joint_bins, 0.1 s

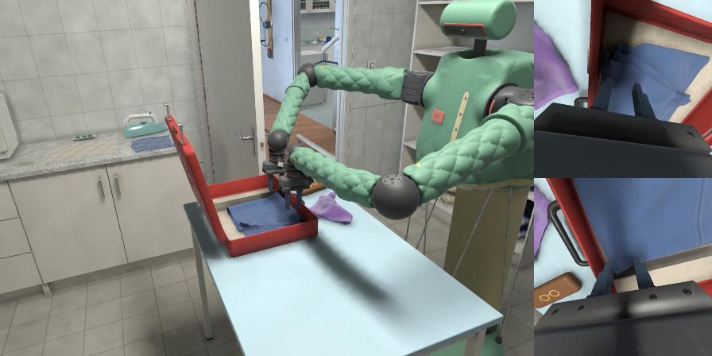R joints 97 65 -118 116 -103 66 -36, 672 -384 90, 9 0 -100, 100 0 9, 35. L joints 76 10 -93 97 70 -86 -1, 673 -204 91, 9 0 -100, 100 0 9, 35. Torso joints 725. Base. Camera 1218 1010 808, -31 -86 -41, -93 36 -4

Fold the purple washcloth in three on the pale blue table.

131 128 126 128 130 129 128 82 129 128 129 128 130 127 128 81 128 128 128 128
